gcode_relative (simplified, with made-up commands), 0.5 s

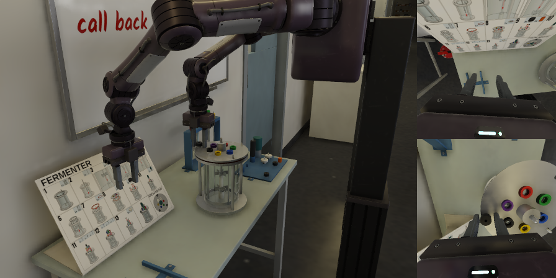R 480 -16 236, -1 0 -100, -100 -2 1, 33. L 537 349 239, 0 0 -100, -29 -96 0, 44. Base. Camera -51 1050 691, 39 -85 -34, -91 -41 -2

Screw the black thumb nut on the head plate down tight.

T1 G91 G1 X-0.1 Y0.1 Z-0.1 A0.1 B-0.1 C59.8 S32.2
